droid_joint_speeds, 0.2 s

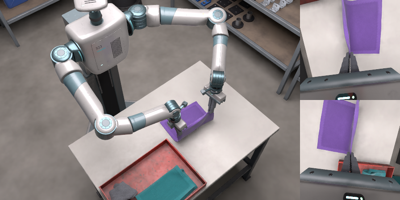R joints 77 9 -93 86 -106 75 -11, 614 87 112, 8 14 -99, 100 -1 8, 3. L joints 89 53 -111 99 88 -59 -44, 616 327 103, 9 -14 -99, -100 -1 -9, 4. Torso joints 792. Base. Camera 1256 -505 1690, -48 31 -82, 61 79 -6

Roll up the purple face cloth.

[-0.04, -0.03, 0.01, -0.15, 0.04, -0.02, -0.06, 1.00, -0.06, -0.13, 0.02, -0.24, 0.14, -0.03, -0.22, 1.00, 0.000, 0.000, 0.000, 0.00]
